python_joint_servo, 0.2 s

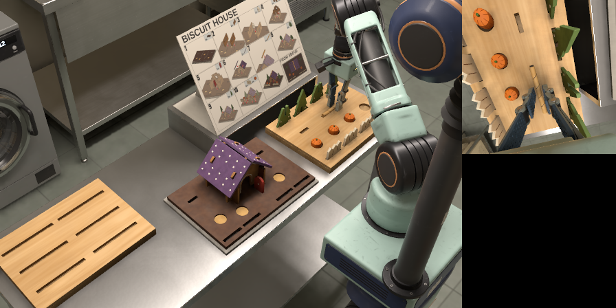R joints 27 59 -24 78 28 48 31, 472 -399 47, 1 -1 -100, 100 0 1, 19. Torso joints 452. Base. Camera -288 825 1196, 50 -51 -70, -71 -71 0
arm.servo_j([0.475, 1.031, -0.421, 1.360, 0.484, 0.842, 0.532])
arm.gripper.move(0.019)
torso.move(0.452)
base.move(0.000, 0.000, 0.000)

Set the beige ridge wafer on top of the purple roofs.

arm.servo_j([0.475, 1.032, -0.422, 1.360, 0.487, 0.842, 0.540])
arm.gripper.move(0.011)
